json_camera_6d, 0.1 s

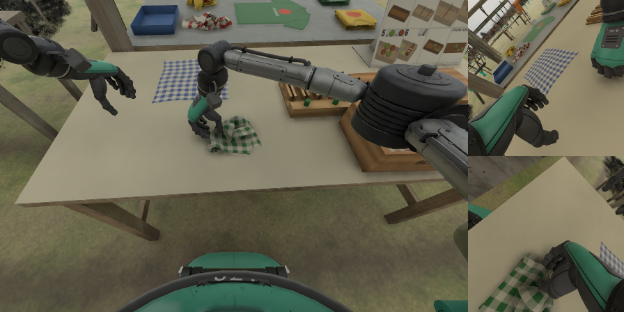R -64 -74 551, 36 49 79, -93 26 26, 26, tips 15 26 124, 21 68 125, 4 68 125, -12 68 122, -28 70 109. L -304 -147 487, 0 56 83, -31 79 -53, 56, tips 15 -11 125, 21 -83 126, 4 -82 126, -12 -83 122, -28 -85 109. Base. Head 0 49. Camera 454, 0 -55 -83
{"right": {"position": [-0.064, -0.074, 0.551], "rotation": [0.073, 0.833, -0.548, -0.930, 0.255, 0.264], "gripper": 0.026, "thumb": [0.015, 0.026, 0.124], "index": [0.021, 0.068, 0.125], "middle": [0.004, 0.068, 0.125], "ring": [-0.012, 0.068, 0.122], "little": [-0.028, 0.070, 0.109]}, "left": {"position": [-0.304, -0.147, 0.487], "rotation": [0.951, 0.256, -0.176, -0.310, 0.787, -0.534], "gripper": 0.056, "thumb": [0.015, -0.011, 0.125], "index": [0.021, -0.083, 0.126], "middle": [0.004, -0.082, 0.126], "ring": [-0.012, -0.083, 0.122], "little": [-0.028, -0.085, 0.109]}, "base": [0.000, 0.000, 0.000], "head": [-0.001, 0.849]}

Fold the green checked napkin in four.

{"right": {"position": [-0.064, -0.074, 0.549], "rotation": [0.073, 0.835, -0.545, -0.936, 0.246, 0.250], "gripper": 0.035, "thumb": [0.015, 0.022, 0.124], "index": [0.021, 0.072, 0.125], "middle": [0.004, 0.072, 0.125], "ring": [-0.012, 0.072, 0.122], "little": [-0.028, 0.074, 0.109]}, "left": {"position": [-0.304, -0.147, 0.487], "rotation": [0.951, 0.256, -0.175, -0.310, 0.786, -0.534], "gripper": 0.056, "thumb": [0.015, -0.012, 0.125], "index": [0.021, -0.082, 0.126], "middle": [0.004, -0.082, 0.126], "ring": [-0.013, -0.084, 0.122], "little": [-0.027, -0.085, 0.109]}, "base": [0.000, 0.000, 0.000], "head": [-0.001, 0.849]}
